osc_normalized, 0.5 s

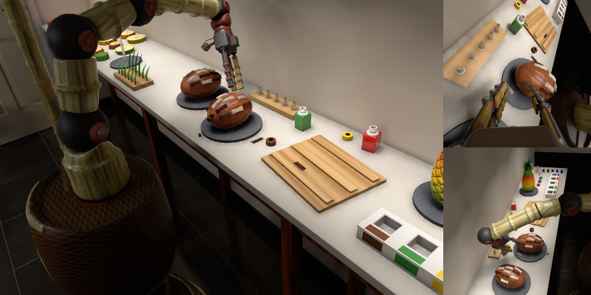R 567 191 961, -17 -61 -78, -64 -53 55, 50. Base. Camera 40 -921 1510, 31 77 -55, 89 -44 -11

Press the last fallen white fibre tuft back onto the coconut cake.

[0.144, -0.002, -0.048, 0.234, -0.227, -0.433, 0.24, 0.000, 0.000, 0.000]
